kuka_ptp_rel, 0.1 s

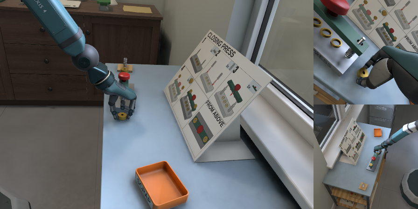R joints 21 37 109 -3 0, 603 -189 16, 0 0 -100, 94 -35 0, 15, tips 15 25 125, 16 64 126, 7 45 63. Torso joints 485. Camera 287 -837 502, 49 71 -51, 85 -51 10

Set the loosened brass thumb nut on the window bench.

PTP_REL {A1 -0.01, A2 0.26, A3 -0.17, A4 -0.05, A5 0.01}
GRIP(0.2)
